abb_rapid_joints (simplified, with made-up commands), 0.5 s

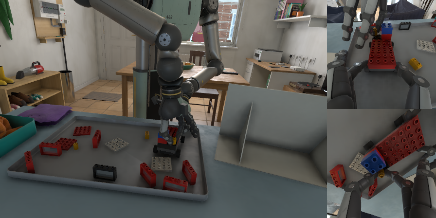R joints 84 49 -110 91 -58 -2 30, 547 -289 79, 7 11 -99, -21 97 9, 11, tips 0 -16 145, 23 89 140, 0 13 147, -23 86 141. L joints 17 11 -76 89 16 -26 108, 451 -214 50, 60 -67 -43, -76 -64 -7, 58, tips 0 40 145, 23 -82 144, 0 -36 146, -23 -84 143. Torso joints 789. Base. Camera 984 -638 410, -76 52 -38, 54 84 6
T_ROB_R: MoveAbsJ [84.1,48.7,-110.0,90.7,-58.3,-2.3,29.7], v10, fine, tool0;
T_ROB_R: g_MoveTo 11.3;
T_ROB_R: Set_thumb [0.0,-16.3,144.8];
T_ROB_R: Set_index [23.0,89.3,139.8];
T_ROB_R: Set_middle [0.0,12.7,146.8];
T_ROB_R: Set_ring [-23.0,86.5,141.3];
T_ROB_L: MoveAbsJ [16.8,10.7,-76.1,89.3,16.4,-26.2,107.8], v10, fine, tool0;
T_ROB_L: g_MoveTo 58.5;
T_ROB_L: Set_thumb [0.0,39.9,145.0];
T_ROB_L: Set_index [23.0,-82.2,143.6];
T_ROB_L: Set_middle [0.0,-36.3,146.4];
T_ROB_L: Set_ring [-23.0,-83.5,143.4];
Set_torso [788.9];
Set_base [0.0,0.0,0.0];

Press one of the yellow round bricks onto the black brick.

T_ROB_R: MoveAbsJ [83.9,48.6,-109.9,90.9,-58.4,-2.5,30.0], v10, fine, tool0;
T_ROB_R: g_MoveTo 0.0;
T_ROB_R: Set_thumb [0.0,-11.2,142.9];
T_ROB_R: Set_index [23.0,90.7,139.1];
T_ROB_R: Set_middle [0.0,4.8,144.3];
T_ROB_R: Set_ring [-23.0,86.4,141.4];
T_ROB_L: MoveAbsJ [16.8,10.6,-76.1,89.1,16.4,-26.2,107.8], v10, fine, tool0;
T_ROB_L: g_MoveTo 43.5;
T_ROB_L: Set_thumb [0.0,28.0,143.7];
T_ROB_L: Set_index [23.0,-82.1,143.7];
T_ROB_L: Set_middle [0.0,-19.7,143.4];
T_ROB_L: Set_ring [-23.0,-88.1,139.3];
Set_base [-0.2,0.0,0.0];
